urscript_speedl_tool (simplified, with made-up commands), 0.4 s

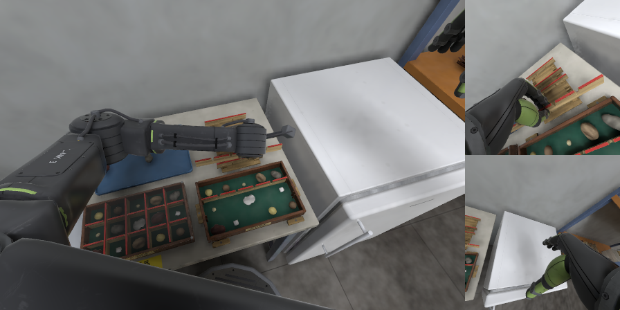R 344 216 315, 0 100 0, 20 0 98, 96, tips 15 -12 123, 21 106 124, 4 106 125, -13 107 122, -28 104 102. L 21 565 388, 0 100 1, 28 0 -96, 1, tips 15 -36 124, 24 -51 126, 6 -52 125, -10 -41 60, -22 -41 54. Base. Head 12 56. Camera 658, 0 83 56, 100 0 0

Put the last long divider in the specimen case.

right: speedl(in_tool([-0.001, 0.000, 0.000, 0.00, 0.00, 0.00]), a=5)
right: rq_move(0)
right: set_thumb([0.000, 0.000, 0.000])
right: set_index([0.000, 0.000, 0.000])
right: set_middle([0.000, 0.000, 0.000])
right: set_ring([0.000, 0.000, 0.000])
right: set_little([0.000, 0.000, 0.000])
left: speedl(in_tool([-0.014, 0.241, 0.004, 0.00, 0.00, 0.00]), a=5)
left: rq_move(254)
left: set_thumb([0.000, 0.000, 0.000])
left: set_index([0.000, 0.000, 0.000])
left: set_middle([0.000, 0.000, 0.000])
left: set_ring([0.000, 0.000, 0.000])
left: set_little([0.000, 0.000, 0.000])
set_base([0.000, 0.000, 0.000])
set_head([0.00, 0.00])
